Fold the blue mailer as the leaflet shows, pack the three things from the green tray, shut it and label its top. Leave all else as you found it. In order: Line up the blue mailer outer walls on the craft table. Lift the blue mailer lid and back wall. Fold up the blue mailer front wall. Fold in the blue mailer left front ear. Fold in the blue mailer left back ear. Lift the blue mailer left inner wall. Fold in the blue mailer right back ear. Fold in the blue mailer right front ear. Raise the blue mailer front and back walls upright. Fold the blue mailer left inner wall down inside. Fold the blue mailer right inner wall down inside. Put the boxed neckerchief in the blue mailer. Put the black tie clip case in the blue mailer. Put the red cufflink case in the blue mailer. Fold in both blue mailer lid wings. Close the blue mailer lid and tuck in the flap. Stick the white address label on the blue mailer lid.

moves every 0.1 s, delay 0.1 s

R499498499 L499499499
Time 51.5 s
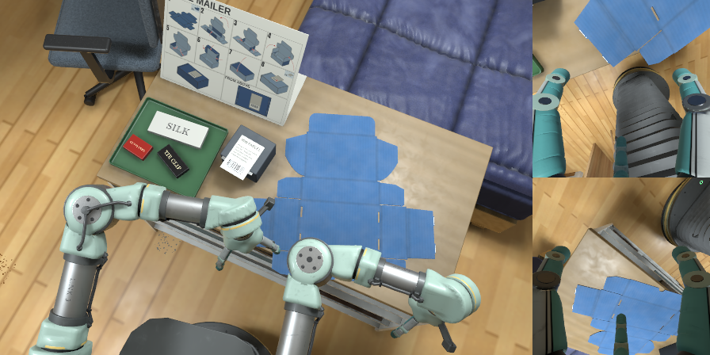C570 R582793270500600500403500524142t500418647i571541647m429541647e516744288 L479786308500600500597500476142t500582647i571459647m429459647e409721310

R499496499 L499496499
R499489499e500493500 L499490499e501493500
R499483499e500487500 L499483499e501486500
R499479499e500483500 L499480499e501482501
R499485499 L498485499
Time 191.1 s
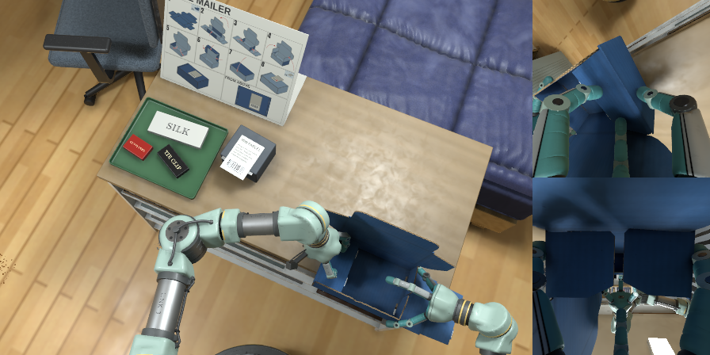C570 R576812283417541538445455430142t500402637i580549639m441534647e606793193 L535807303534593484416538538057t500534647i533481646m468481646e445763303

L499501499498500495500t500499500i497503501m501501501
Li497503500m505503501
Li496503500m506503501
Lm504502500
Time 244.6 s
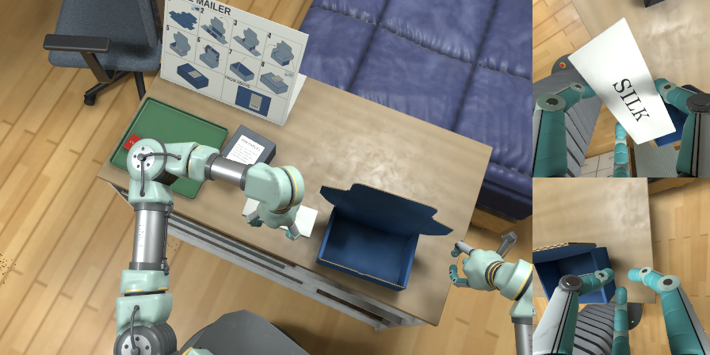C570 R610788297486593535544537418023t500480647i517510647m483510647e608743207 L502774318500600500533500594081t500557646i538477646m462477646e437731337

R507495499511479496500t500498500i502501500m498501500 L559515464
R507494499512479496500t500498500 L559522469
R506494500512479495500t500498500i502501500m498501500 L558527473
R506495500513480495500 L557534480e559534480
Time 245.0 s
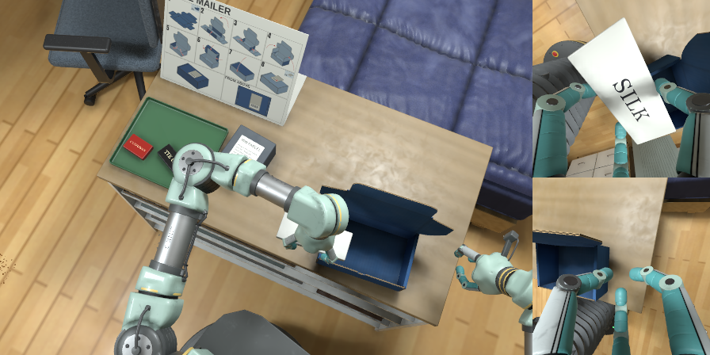C570 R613786297480589542564544437027t500478647i519511647m481511647e609744204 L522779306499600500533500594081t500557646i538477646m462477646e460732334

R506495500513480494500t500498500i502501500m498501500e501510498 L554539485
R507495500513481494500 L548543492
R506495500513481494500t500498500i502501500m498502500 L542544498
R506494500513481493500 L534542504
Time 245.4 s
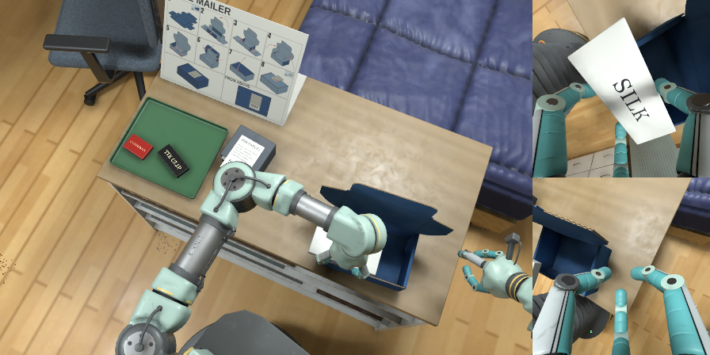C570 R615785297475583550579547461032t500476647i521512647m479512647e610747201 L542791300499600500533501594081t500557646i538477646m462477646e478744327

R505494500514481493500t500498500i502501500m498501500 L529539507
R506495500514482492500t500498500 L523538509
R506495500515482492500t500498500i502501500m498501500 L520535510
R506495500515483492500t500498500 L517533511
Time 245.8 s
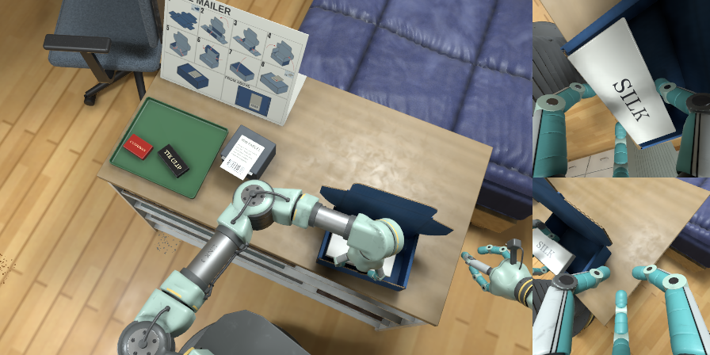C570 R618783298469576557589544491037t500473647i523513647m477513647e610750199 L554807302499600500534501594081t500557646i538477646m462477646e487759320

R506495500515484492500 L515531511
R504495499511488494500 L510528508
R501497499 L504524504
L500517501
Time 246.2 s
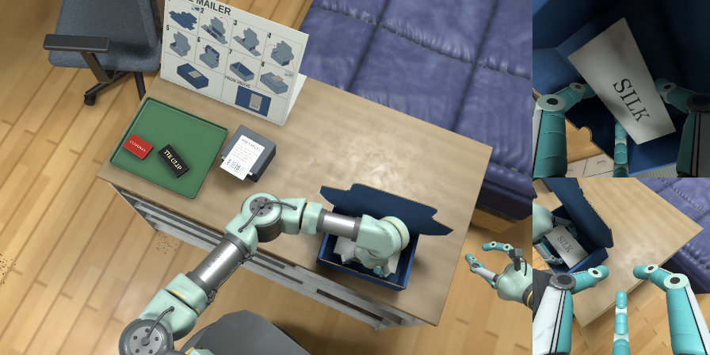C570 R620782298464570562592537511039t500472647i524514647m476514647e610752198 L559817305499600500533501594081t500557646i538477646m462477646e490765317

L498511500
L498505500
hold
hold
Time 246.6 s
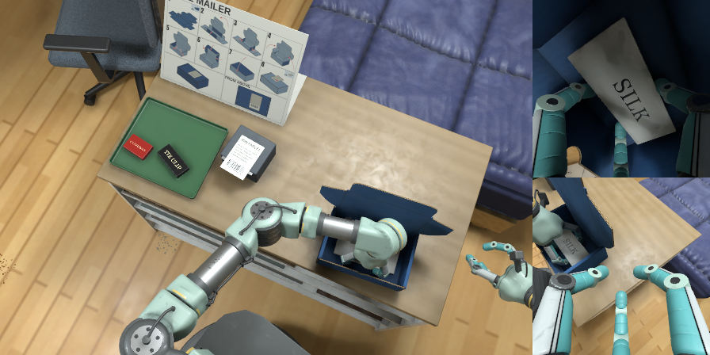C570 R620782298464569563592536514039t500472647i524514647m476514647e610752198 L559822305500600500533500594081t500557646i538477646m462477646e490769316

hold
hold
hold
R498498500 L498498500
R497497501 L497498501
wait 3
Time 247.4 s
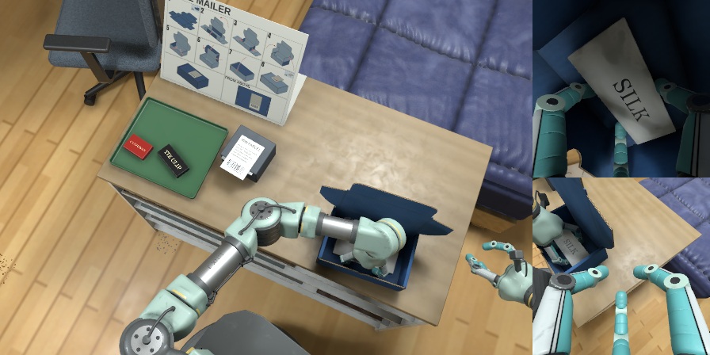C570 R620782298464569562592536514039t500472647i524514647m476514647e610752199 L559823306500600500533500594081t500557646i538477646m462477646e489769316

hold
Lt500490500i497505500m502505500
Lt500498500i500502500m500502500
Lt500501500i501500500m499500500
Lt500502500i502499500m498499500
Lt500503500i504499500m497498500
Lt500504500i507497500m493497500
Lt500508500i514493500m486493500
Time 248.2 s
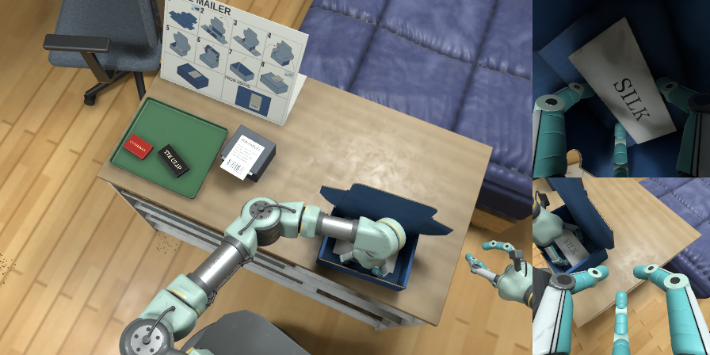C570 R620782298464569562592536514039t500472647i524514647m476514647e610752199 L559823306500600500533500594086t500560646i539475646m460475646e489769316

Lt500504500i512494500m488495500
Lt500499500i508497500
Lt500495500
hold
